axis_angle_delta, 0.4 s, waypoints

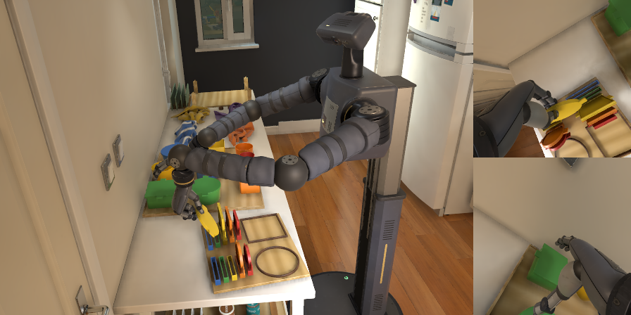R 700 -97 123, 21 -1 -98, 97 -7 21, 96, tips 15 -25 115, 21 118 116, 4 120 117, -12 119 114, -27 114 95. L 606 226 182, -59 -13 -79, -80 -5 60, 0, tips 15 -40 123, 24 -52 125, 6 -52 125, -10 -43 56, -22 -42 51. Base. Camera 563 1279 894, -7 -89 -45, -99 11 -5

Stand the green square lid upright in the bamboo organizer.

right position: 5.4 -4.6 -2.5; rotation: 0.02 0.99 0.13 11.3; thumb: 0.0 0.0 0.0; index: 0.0 0.0 0.0; middle: 0.0 0.0 0.0; little: -0.1 0.2 -0.2
left position: -3.1 6.9 -2.5; rotation: 0.80 -0.47 -0.38 5.8; thumb: 0.6 -4.0 -2.5; index: -0.6 2.1 -1.1; middle: -0.2 2.0 -1.3; ring: 0.0 0.0 0.0; little: 0.1 0.1 0.1
base: 0.0 0.0 0.0
